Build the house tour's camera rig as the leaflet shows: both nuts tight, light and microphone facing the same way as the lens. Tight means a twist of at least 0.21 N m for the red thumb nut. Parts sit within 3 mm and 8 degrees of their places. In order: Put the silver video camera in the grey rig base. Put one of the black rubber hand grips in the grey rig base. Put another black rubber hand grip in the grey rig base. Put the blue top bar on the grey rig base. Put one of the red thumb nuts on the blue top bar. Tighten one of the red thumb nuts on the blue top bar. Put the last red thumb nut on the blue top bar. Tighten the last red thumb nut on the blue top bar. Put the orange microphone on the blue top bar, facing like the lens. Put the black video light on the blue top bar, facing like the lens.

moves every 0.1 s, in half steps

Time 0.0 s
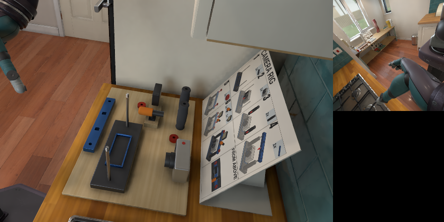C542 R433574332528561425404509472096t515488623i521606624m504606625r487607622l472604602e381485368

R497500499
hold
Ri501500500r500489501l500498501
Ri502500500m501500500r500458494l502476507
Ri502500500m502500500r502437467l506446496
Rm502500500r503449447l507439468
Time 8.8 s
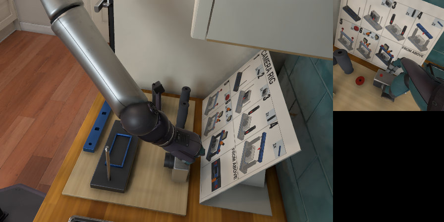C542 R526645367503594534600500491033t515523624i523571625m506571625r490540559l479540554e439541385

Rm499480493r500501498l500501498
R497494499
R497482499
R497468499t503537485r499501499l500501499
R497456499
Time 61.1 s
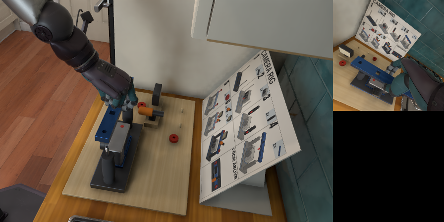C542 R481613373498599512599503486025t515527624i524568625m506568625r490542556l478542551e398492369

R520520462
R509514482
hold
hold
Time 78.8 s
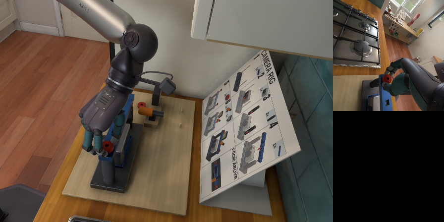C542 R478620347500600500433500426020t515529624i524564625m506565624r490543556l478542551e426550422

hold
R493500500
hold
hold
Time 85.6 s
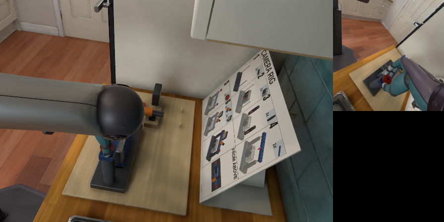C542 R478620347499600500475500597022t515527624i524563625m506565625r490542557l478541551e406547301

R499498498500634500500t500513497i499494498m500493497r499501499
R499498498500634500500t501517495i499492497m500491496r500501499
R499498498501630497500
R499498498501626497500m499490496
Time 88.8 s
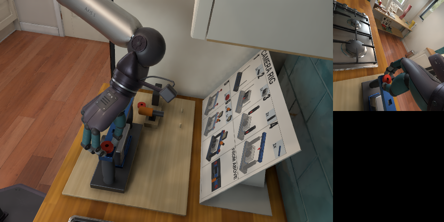C542 R478620346500600500426500432021t515528624i524563625m507564625r490543556l478542551e427551420

hold
hold
hold
R497496499500498500500t501514496i498493498m499492497
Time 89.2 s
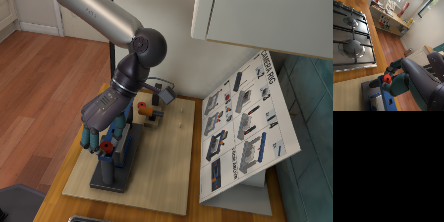C542 R478620346500600500423500436021t515528624i524563625m507565625r490543556l478542551e428551419

Rt500505499i499498499m500497499
R497496499500496500500t500499500i500501500m500501500
R497498502500494500500t500497500i500503500m500503500
R498498501502482499500t500495500i500505500m500505500
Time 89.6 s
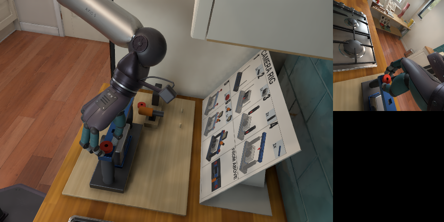C542 R478620347499600500424499435025t515526624i524565625m507567626r490543556l478542551e428551420

R497500499502466499500t500493500i500508500m500507500r500500503l500498504
R497500499502432499500t500496500i500507500m500505500r500499504l500499503e460486547
R497500499500400500500i500504500r500498507l501498506
R497498499499378498500r500499504l501499504
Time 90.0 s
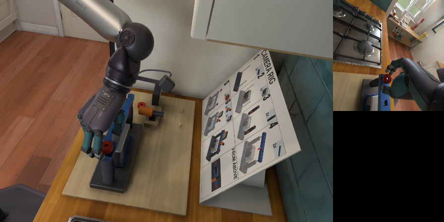C542 R478621347500600501445501417037t515521624i524573625m506573625r490541560l478540555e423548425

R497498499499370498500r500501503l500500503
R496498498499370498500i499499500r500500502l500500502
R496498498497374499500r500500502
R494498499497380499500
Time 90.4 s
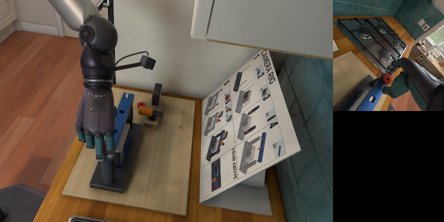C542 R478621347499600502517502401037t515521624i523573625m506573625r490541564l478539559e413535429

R494498499497386499500r500499501l501500501
R494500499499390498500r500499501
R494500499499394498500
R497496499499404496500r500500501
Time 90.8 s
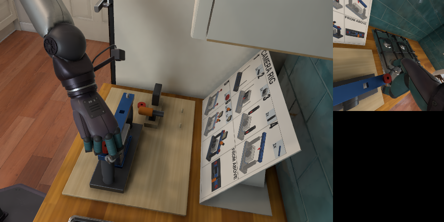C542 R477622346497600501562502422037t515521624i523572625m506573625r490540565l479539559e410511410

R498492501499414496500
R501488502501424494500
R502488503499428496500
R503488505502432496500
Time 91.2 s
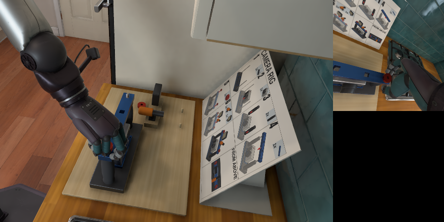C542 R477622346498600500589502455037t515521624i523572625m506573625r490541566l479539559e406497378

R501490502501434497500
R499492498502434496500
R501494497502434496500
R498496497503430498500
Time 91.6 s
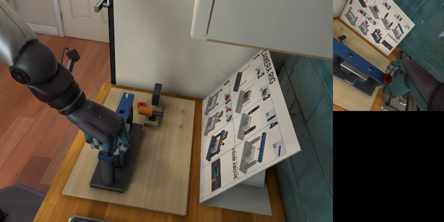C542 R477621347499600500600501493037t515521624i523572625m506573625r490541566l479539559e401496352

R499496498502426499500
R498496497502418499500
R498496497502406499500
R501494494503396498500
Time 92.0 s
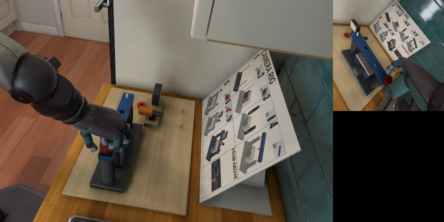C542 R477621348498600499593502537037t515521624i523572625m506573625r490541566l479539559e393505323

R500492493503386498500
R499494491503380498500
R498496494504376499500
R497500495503372501500
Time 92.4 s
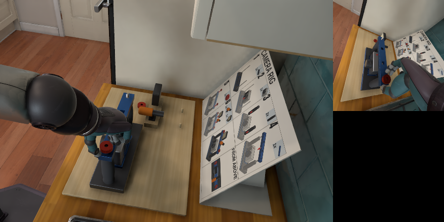C542 R478620347500600499554501584037t515521624i523572625m506573625r490541566l479539559e389529299

R497500499504366502500
R496502501501360502500
R495502503502354503500
R495502503502370503500
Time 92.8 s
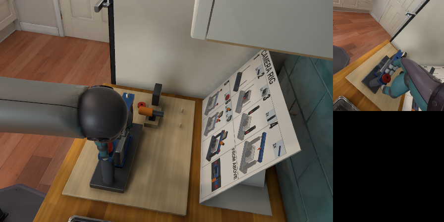C542 R478620346501600499484501599037t515521624i523572625m506573625r490541566l479539559e401545298

R496502505502410503500
R495500503
R494500502499480503500
hold
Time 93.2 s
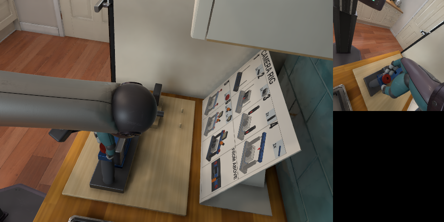C542 R478620346500600501456500590037t515521624i523572625m506573625r490541566l479539559e410549303

hold
hold
Rt500509500i500496500m500495500
hold
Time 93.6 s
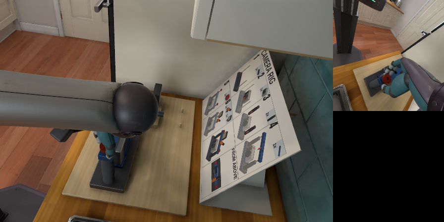C542 R478620346500600500456500590034t515522624i523572625m506572625r490541566l479539559e410549303

Rt500503500i500496500m500495500
Rt500498500i500496500m500495500
Ri500496500m500496500
Rt500502500i500499500m500499499
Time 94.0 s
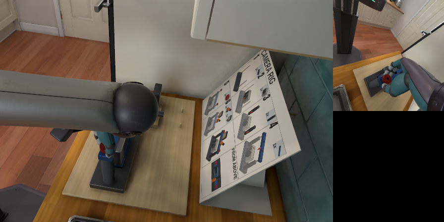C542 R478620347500600500456500590026t515525624i523566625m506566626r490541566l479539559e410549303

Rt501510498i500497499m500496498r500500498l500500499
Rt501517496i499494498m500493497r500500497l500500497
Rt501518495i499492498m499492497
Rt501518495i499491498m499490497r500500497l501500497
Rr500500497
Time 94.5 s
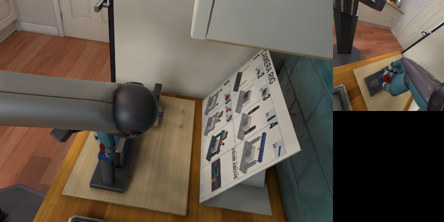C542 R478620346500600500456500590021t515529624i523565625m506565625r490540563l479539556e410549303

Rt502518495l501501498
Rr500500497l500500498
hold
Rr500501497l500500498
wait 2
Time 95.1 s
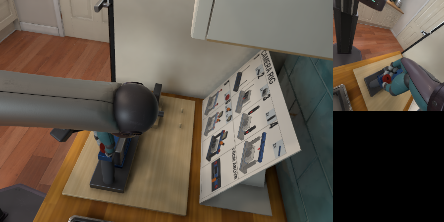C542 R478620346500600500456500590021t515529624i524565625m506565625r490541558l479540553e410549303

R499500503t502517495r499501498l500501499
hold
hold
R499500503500544500500t502516495i499493498m500492497r500502499l500501499e467498477
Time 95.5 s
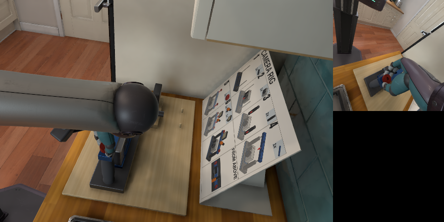C542 R478620347500600500456500590021t515528624i524565625m506564625r490542556l478541552e410549303

R499500503500586500500
R498498501500620500500m500493497
R497498502500632500500t500517495
R498498501500634500500t500518495i498492498m500492497
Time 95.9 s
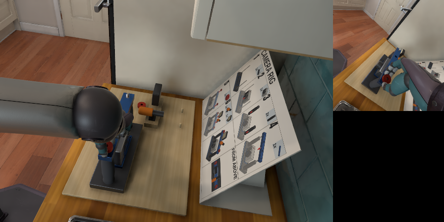C542 R478620347499600499512501599021t516528624i524564625m506564625r490543556l478542551e399544298

R498498501502632499500
R498498501501626497500t501519494
R498500501501622497500t501519494m500493497
R498500501501618497500t501518495i499493498
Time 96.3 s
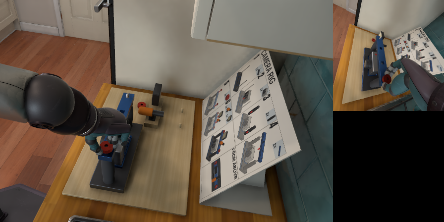C542 R478621347499600500571501571021t515528624i523564625m506564625r490543556l478542551e389528300

R497500502501614497500
R497500502499606498500t502517495
R498500501499598498500
R498498501499590498500t503518495
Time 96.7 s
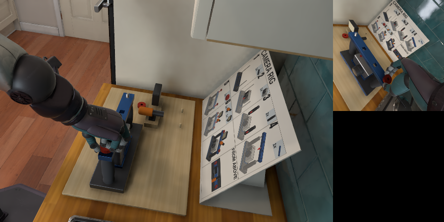C542 R478621347498600500596501528021t513528624i523564625m506565625r490543556l478542551e393505323

R500498500499582498500t504518494m499491497
R499498498499574498500t504519494
R499498498499570498500
R500498500497566499500i499492498m500491497
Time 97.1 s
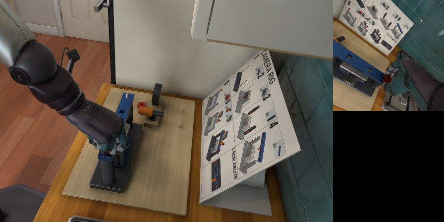C542 R478621347499600501598501483021t515529624i523565625m506565625r490543556l478542551e401496351

R500498500497564499500
R498498501497564499500
R498498501498566501500
R498500501498572501500
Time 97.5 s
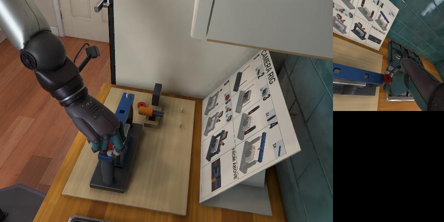C542 R477621347499600501587501450021t516529624i523565625m506565625r490543556l478542551e406497378

R498500501498580501500
R498498501497588502500
R499496503496594501500
R499496503496600501500
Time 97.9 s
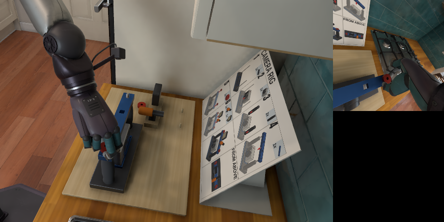C542 R477621347499600501555502417020t517529624i524565625m506564625r490543556l478542551e409511411

R501496504497604499500e517664644
R499498503498610501500
R499498503498614501500t500518494i499491497m500492497
R499498503497620502500
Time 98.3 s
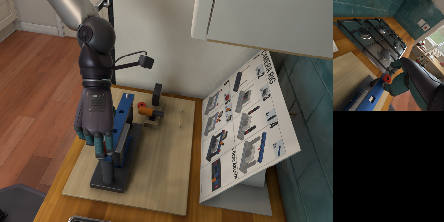C542 R478621347501600501509501400021t516528624i523565625m506564625r490543556l478542551e412534429

R498498501498626504500
R498498501499630503500
R498498501499632503500
R497498502499604503500
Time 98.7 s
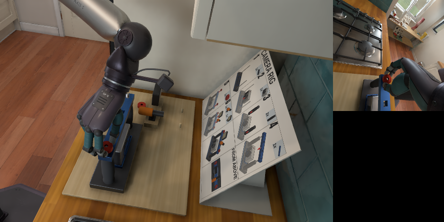C542 R478621347501600500438501421021t514529624i524564625m506565625r490543556l478542551e423547425

R497498502501566504500
hold
hold
hold
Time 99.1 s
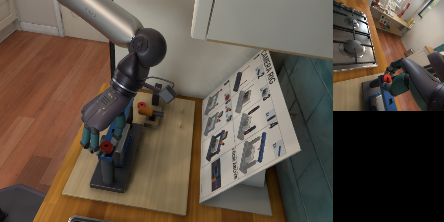C542 R478621347500600500424500435021t514529624i524565625m506565625r490543556l478542551e428550419

hold
Rt503515496i498492498m500492497
R496498501500498500500t501506499i499497499m500497499
Rt499499500i500501500m500501500e499510506
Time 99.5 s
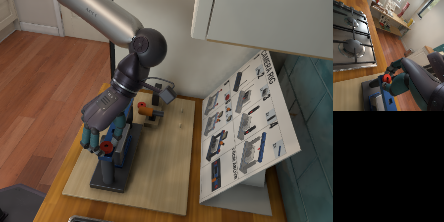C542 R478621347499600500424500435022t515528624i524566625m506565625r490543556l478542551e428550419

R497498499500494500500t499497500i500502500m500503500
R497500499500484500500t499496500i500504500m500505500
R497500499500466500500t500493500i500506500m500507500r500498503l500499503
R497500499502432499500t500495500i500506500m500505500r500499503
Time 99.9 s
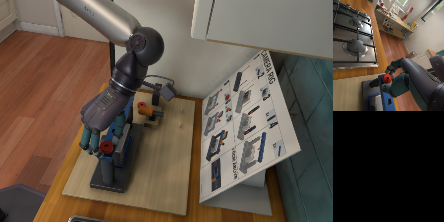C542 R478621347499600500431500428034t515523624i524571625m506572625r490542557l478541552e427550421

R497498499502400499500i500503500r500498506l501498506
R497498499500380500500r500499504
R496498501499370498500l500500503e424426545
R496498501497370499500r500500502l500500502
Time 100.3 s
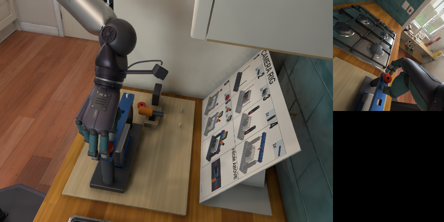C542 R478621347500600501484501401037t515521624i524573625m506573625r490541562l478540557e417542429

R494498499499374498500r500500502l500500502
R494498499497378499500r500500502
R496500498499384498500r500500502
R496500498499388498500
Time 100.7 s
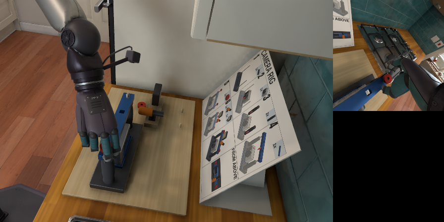C542 R478621347498600501539502408037t515521624i524573625m506573625r490541564l478539559e410523423

R496498498499394498500
R497494499499404496500r500499501
R498490501499414496500
R501490502499424496500
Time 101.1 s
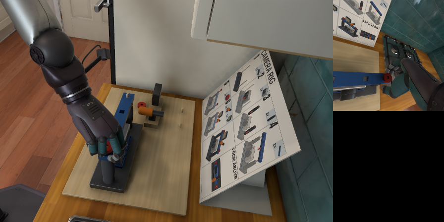C542 R477622346498600500583502444037t515521624i524573625m506574625r490540566l478539559e408502393

R502490503499430496500
R503492505501434497500
R500492500502436496500
R499492498503434498500
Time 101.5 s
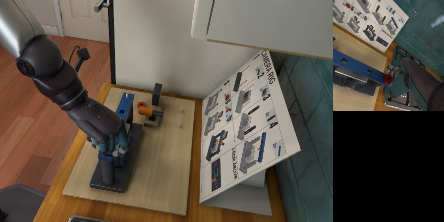C542 R478622348498600499596502472037t515521624i524573625m506573625r490540566l478539559e404496366

R498492497503432498500
R498494497502428499500
R498496497502424499500
R499496496503416498500e438584295
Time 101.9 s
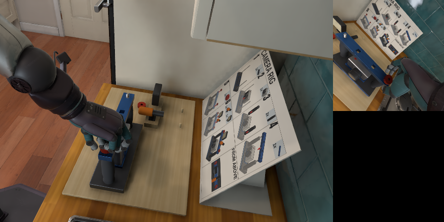C542 R478621348498600499600502509037t515521624i524573625m506573625r490540566l478539559e398499338

R499496496503406498500
R501494494503396498500
R499494496503388498500
R497496495504384499500
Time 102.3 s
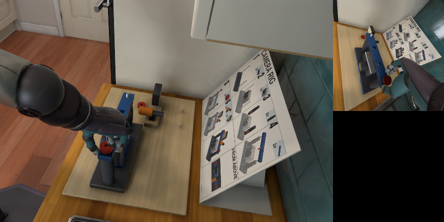C542 R478621348499600499577501564037t515521624i524573625m506573625r490540566l478539559e390516310

R497496495504378499500
R497500495503372501500
R496500498503366501500
R496502501501360502500e597606506
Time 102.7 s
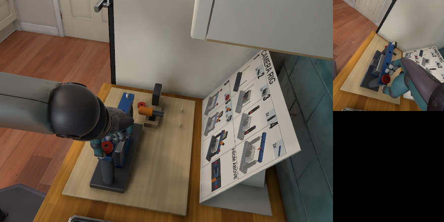C542 R478620347501600499530501595037t515521624i524573625m506573625r490540566l478539559e394536298

R495502503502356503500
R495502503501372504500
R495502503501410504500
hold
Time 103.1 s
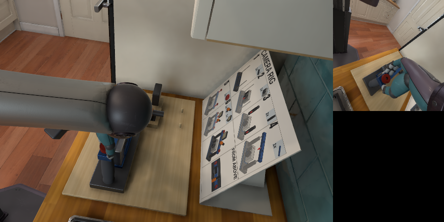C542 R478620347501600500460500592037t515521624i524573625m506573625r490540566l478539559e408547302

R494502502
hold
hold
hold
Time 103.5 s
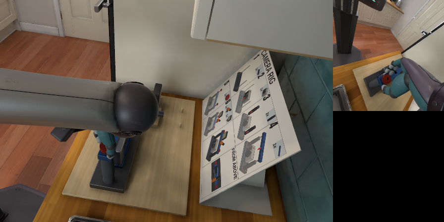C542 R478621347500600500455500590037t515521624i524573625m506573625r490540566l478539559e411548304

Rt500509500i500495500m500495500
hold
Rt500503500i500495500m500495500
Rt501497500i500495500m500495500
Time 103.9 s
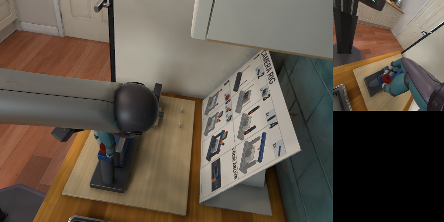C542 R478621347500600500455500590027t514526624i524568625m506568625r490540566l478539559e411548304

Rt501501500i500499500m500499500
Rt501508499i499498499m500498499r500500499
Rt501517496i499495498m500495497r500500497l501500498
Rt502521494i499492498m499492497
Ri499492498r500500497l501501497
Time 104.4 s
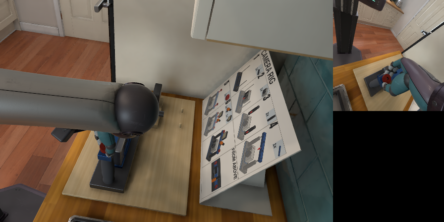C542 R478621347500600500456500590021t515528624i524565625m506565624r490540563l479540557e411548304

Ri499491498r500500497
Rl500500498
Rr500500497l500500498
Rl500500498
hold
Rt501519494r500501497l500501498
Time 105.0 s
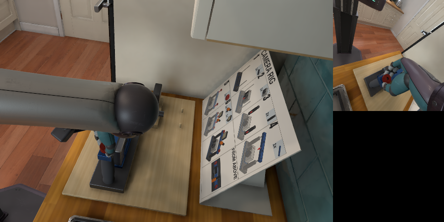C542 R478621347500600500456500590021t516528624i524565625m505564624r490540559l479540554e411548304

hold
hold
R497498502500544500500r500501499l500501498
R497498502500586500500
